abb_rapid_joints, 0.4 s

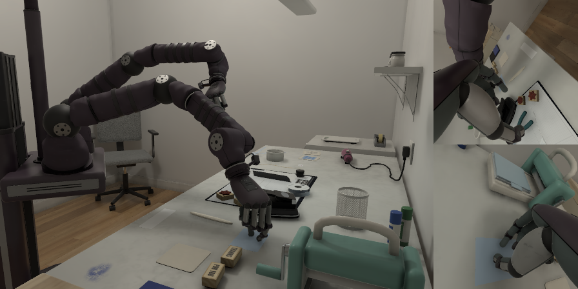R joints -3 68 -76 77 48 27 15, 538 -673 15, 0 0 -100, 26 -96 0, 4, tips 16 27 139, 15 57 140, 7 35 79, -9 32 69, -22 32 62. L joints -39 61 -1 42 25 77 -106, 592 -255 247, 24 -24 -94, 70 71 0, 44, tips 15 0 140, 15 -83 140, 7 -35 80, -9 -32 70, -22 -32 63. Torso joints 448. Camera 192 -1363 398, 32 93 -19, 94 -33 1
T_ROB_R: MoveAbsJ [-3.1,68.4,-76.1,76.9,48.3,26.9,14.8], vmax, fine, tool0;
T_ROB_R: g_MoveTo 3.5;
T_ROB_R: Set_thumb [15.9,27.5,139.2];
T_ROB_R: Set_index [15.4,57.4,140.2];
T_ROB_R: Set_middle [7.1,34.6,79.0];
T_ROB_R: Set_ring [-8.8,32.4,69.5];
T_ROB_R: Set_little [-22.0,31.8,62.5];
T_ROB_L: MoveAbsJ [-39.3,60.5,-1.0,41.6,24.9,77.4,-105.6], vmax, fine, tool0;
T_ROB_L: g_MoveTo 44.2;
T_ROB_L: Set_thumb [15.3,0.0,139.8];
T_ROB_L: Set_index [15.0,-83.3,140.3];
T_ROB_L: Set_middle [6.6,-35.2,80.1];
T_ROB_L: Set_ring [-9.1,-32.4,70.4];
T_ROB_L: Set_little [-22.0,-32.1,62.6];
Set_torso [447.7];

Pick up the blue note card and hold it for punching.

T_ROB_R: MoveAbsJ [-9.7,57.3,-71.8,96.1,51.1,14.9,0.6], vmax, fine, tool0;
T_ROB_R: g_MoveTo 13.8;
T_ROB_R: Set_thumb [14.0,18.9,140.6];
T_ROB_R: Set_index [15.0,59.4,140.9];
T_ROB_R: Set_middle [6.0,34.5,79.8];
T_ROB_R: Set_ring [-8.8,32.5,70.0];
T_ROB_R: Set_little [-22.0,31.8,62.9];
T_ROB_L: g_MoveTo 44.4;
T_ROB_L: Set_index [15.5,-83.9,140.2];
T_ROB_L: Set_middle [6.6,-35.2,80.6];
T_ROB_L: Set_ring [-9.2,-32.3,70.5];
T_ROB_L: Set_little [-21.9,-32.3,62.8];
